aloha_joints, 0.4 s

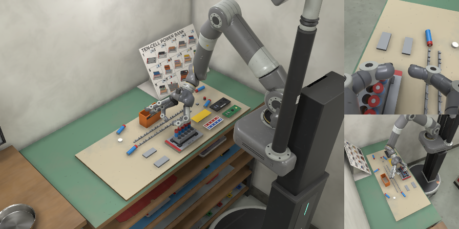R joints -13 44 -11 117 50 77 -95, 467 242 125, -20 78 -59, 96 27 4, 20, tips 0 -23 158, 30 121 160, 0 20 160, -30 124 157. Torso joints 859. Base. Camera -597 1073 1278, 61 -48 -63, -63 -78 0
[-0.221, 0.772, -0.187, 2.044, 0.877, 1.349, -1.655, 0.13, 0.000, -0.023, 0.158, 0.030, 0.121, 0.160, 0.000, 0.020, 0.160, -0.030, 0.124, 0.157, 0.859, 0.000, 0.000, 0.000]

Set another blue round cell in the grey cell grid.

[-0.462, 0.648, -0.082, 2.005, 0.893, 0.762, -1.035, 0.13, 0.000, -0.023, 0.158, 0.030, 0.125, 0.156, 0.000, 0.020, 0.160, -0.030, 0.124, 0.157, 0.859, 0.000, 0.000, 0.000]
